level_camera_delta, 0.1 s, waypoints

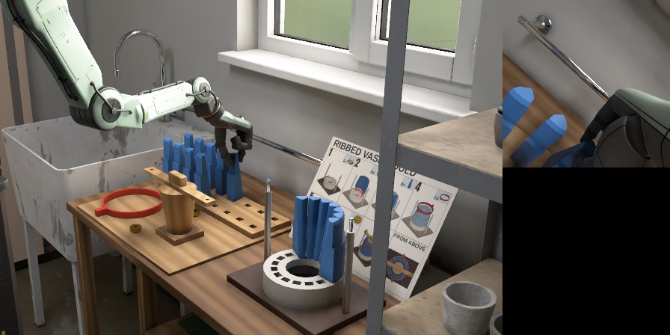R -45 657 1820, 10 99 -3, 78 -6 63, 9, tips 19 35 148, 21 74 150, 8 52 82, -13 49 73. Camera 814, 0 35 94, 100 0 0

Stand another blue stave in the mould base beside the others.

R500481500501499500491t502520494i503480493m500500495r500501497
